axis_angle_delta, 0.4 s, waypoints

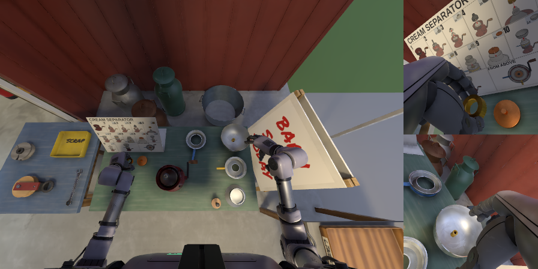R 400 -280 285, 0 0 -100, 87 50 0, 96, tips 15 -12 123, 26 105 124, 5 106 125, -16 106 122, -40 102 103. L 359 434 179, 0 1 -100, -91 -42 -1, 32, tips 15 -23 124, 23 -70 125, 5 -71 125, -12 -42 56, -28 -40 51. Base. Head 0 69. Camera 216 0 987, 36 0 -93, 0 -100 0

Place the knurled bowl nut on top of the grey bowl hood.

right position: 0.0 0.0 0.0; thumb: 0.0 0.0 0.0; index: 0.0 0.0 0.0; middle: 0.0 0.0 0.0; ring: 0.0 0.0 0.0
left position: -1.2 -5.6 7.4; rotation: -0.04 0.01 1.00 13.0; gripper: 1.8; thumb: 0.3 -2.7 -0.9; index: -0.1 1.5 -0.4; middle: 0.0 1.4 -0.5; ring: 0.0 0.0 0.0; little: 0.0 0.0 0.0
base: -0.1 -0.1 0.0
head: -0.2 0.0
